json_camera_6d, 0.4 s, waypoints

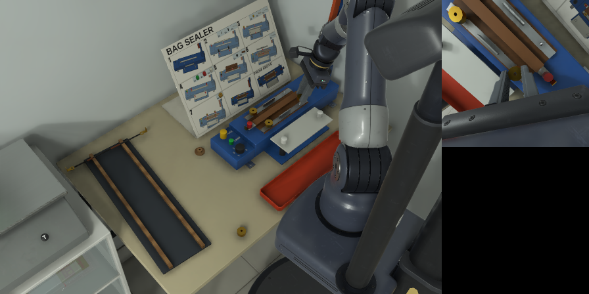R 253 -163 1551, -28 66 69, -20 -75 63, 22. Base. Camera 1185, 0 -65 -76
{"arm": {"position": [0.253, -0.163, 1.551], "rotation": [-0.938, -0.036, -0.345, -0.204, -0.748, 0.632], "gripper": 0.022}, "base": [0.000, 0.000, 0.000]}

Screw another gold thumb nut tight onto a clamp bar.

{"arm": {"position": [0.253, -0.155, 1.560], "rotation": [-0.939, -0.040, -0.340, -0.198, -0.748, 0.634], "gripper": 0.000}, "base": [0.000, 0.000, 0.000]}
